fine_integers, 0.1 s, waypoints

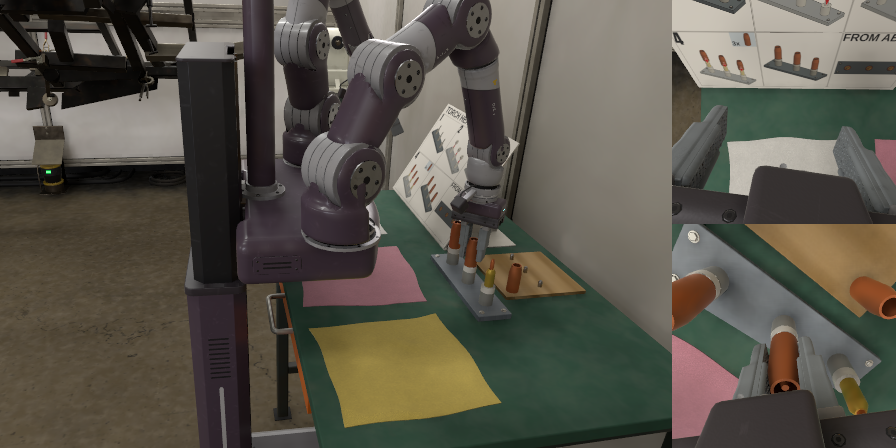R 370 -27 902, 0 0 -100, 76 -65 0, 25. L 293 366 1077, 47 3 -88, -12 -99 -9, 94. Base. Camera -97 -981 1414, 17 90 -41, 99 -16 4
37049,-2727,90187,28495,13130,-41,2508,29272,36624,107702,-29792,2106,-7449,9400,0,0,0

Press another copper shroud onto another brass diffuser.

36971,-2740,89405,28514,13212,-165,0,29451,36653,107670,-29804,2105,-7425,9400,1,5,1
